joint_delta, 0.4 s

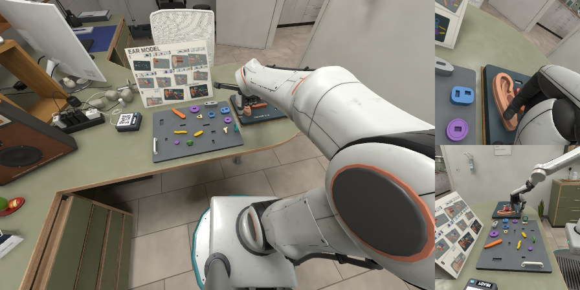R joints -8 -10 125 -38 38 34, 564 36 96, 2 -1 -100, 96 -27 2, 24, tips 21 35 177, 21 98 179, 9 62 105, -14 57 93, -30 55 84. Torso joints 297. Camera 12 156 602, 56 0 -83, 0 -100 0

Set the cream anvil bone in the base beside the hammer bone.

R482429561686461236499t500500500i500500500m500500500r500500500l500500500
